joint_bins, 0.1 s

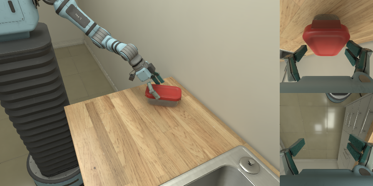R joints 70 0 45 0 -115 0, 553 -212 216, 0 0 -100, 0 100 0, 120. L joints 19 38 76 9 -72 48, 462 561 71, 37 50 -79, -81 59 -1, 110. Torso joints 488. Camera 1077 155 621, -71 35 -62, 44 90 1

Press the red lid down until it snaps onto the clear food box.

128 128 128 128 128 128 255 128 128 128 128 127 128 236 128
